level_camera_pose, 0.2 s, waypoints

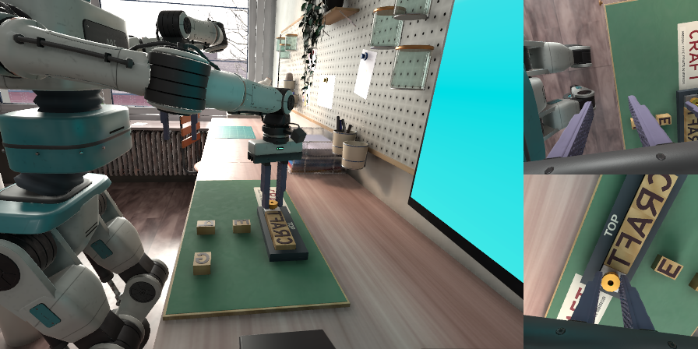R 40 312 689, 0 100 0, -91 0 -41, 28. L -208 153 746, 0 100 0, 99 0 13, 58. Base. Camera 1104, 1 32 95, 100 -4 0
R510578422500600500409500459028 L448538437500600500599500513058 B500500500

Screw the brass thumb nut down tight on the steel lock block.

R510578422499600500400499509021 L448538436500600500599500514058
